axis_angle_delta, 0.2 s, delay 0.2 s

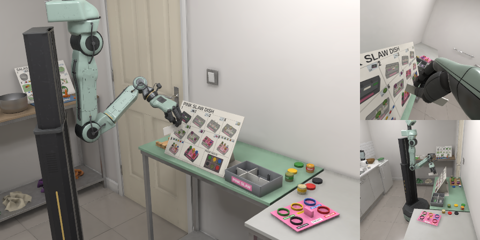R 471 38 209, 34 1 -94, 57 -79 20, 0, tips 20 47 147, 31 63 149, 9 64 149, -13 52 67. Base. Camera 219 -1857 891, 13 93 -33, 99 -15 -4

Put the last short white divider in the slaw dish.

position: 4.9 -7.6 -0.5; rotation: 0.40 0.41 -0.82 1.8; thumb: 0.3 2.1 -0.9; index: -0.3 -1.0 -0.4; middle: -0.2 -1.1 -0.6; ring: 0.0 0.0 0.0
base: 0.0 0.0 0.0
